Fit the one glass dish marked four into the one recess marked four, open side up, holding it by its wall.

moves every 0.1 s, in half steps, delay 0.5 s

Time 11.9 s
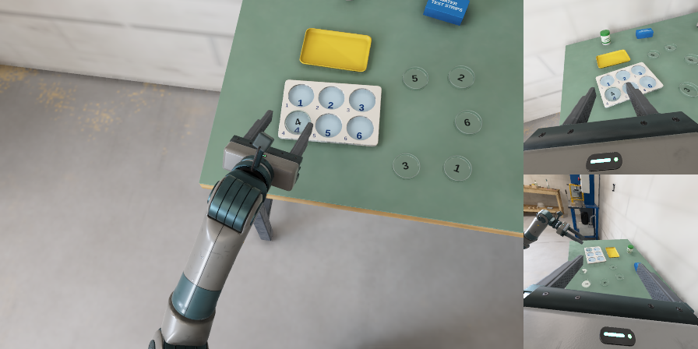C570 R618671343419536547551502586128e683699244 L491724357531556577593500463072e436739247

done
